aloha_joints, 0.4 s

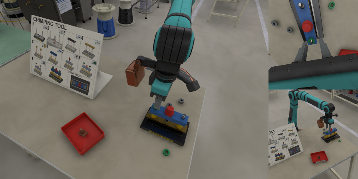R joints -12 10 82 0 87 99, 748 148 150, 0 0 -100, 100 5 0, 35. Base. Camera 1091 219 564, -61 -31 -73, -48 88 3
[-0.212, 0.180, 1.436, 0.000, 1.524, 1.736, 0.31, 0.000, 0.000, 0.000]

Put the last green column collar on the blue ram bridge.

[-0.272, 0.321, 1.289, 0.001, 1.532, 1.794, 0.31, 0.000, 0.000, 0.000]
